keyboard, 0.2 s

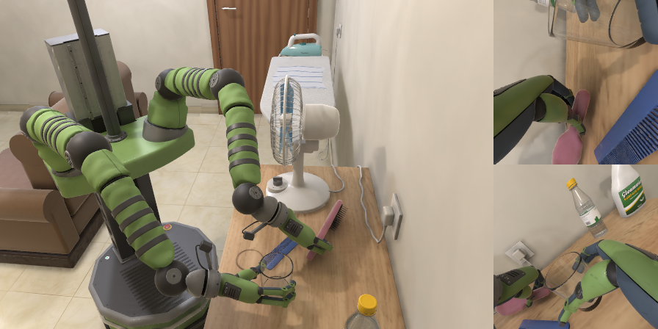R 29 732 598, 68 41 61, 67 0 -75, 83, tips 15 -9 144, 23 89 144, 6 91 144. L 148 748 723, 51 71 48, -67 -3 75, 14, tips 15 -29 147, 23 -58 144, 6 -59 144. Camera 1676, -3 56 83, 100 6 0

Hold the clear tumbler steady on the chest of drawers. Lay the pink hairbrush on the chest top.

R> x14 L> f1 x14
